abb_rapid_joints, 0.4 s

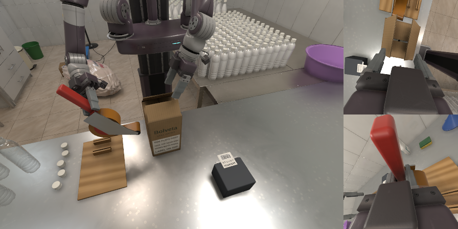R joints 39 -6 96 65 -60 -55 60, 490 -336 312, 92 17 -34, -6 -82 -57, 26. L joints -19 23 34 81 38 40 -99, 463 -46 319, 0 -42 -91, -100 -2 1, 80. Torso joints 924. Base. Camera 952 -189 690, -68 19 -71, 28 96 -1
T_ROB_R: MoveAbsJ [39.3,-6.5,96.4,64.9,-60.5,-55.2,60.2], vmax, fine, tool0;
T_ROB_R: g_MoveTo 26.3;
T_ROB_L: MoveAbsJ [-19.1,23.4,33.8,80.6,38.1,39.8,-98.6], vmax, fine, tool0;
T_ROB_L: g_MoveTo 80.3;
Set_torso [924.3];
Set_base [0.0,0.0,0.0];

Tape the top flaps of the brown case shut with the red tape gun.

T_ROB_R: MoveAbsJ [42.3,-4.9,96.3,65.5,-64.7,-60.4,59.7], vmax, fine, tool0;
T_ROB_R: g_MoveTo 0.0;
T_ROB_L: MoveAbsJ [-20.5,25.8,33.6,78.2,38.9,39.8,-99.2], vmax, fine, tool0;
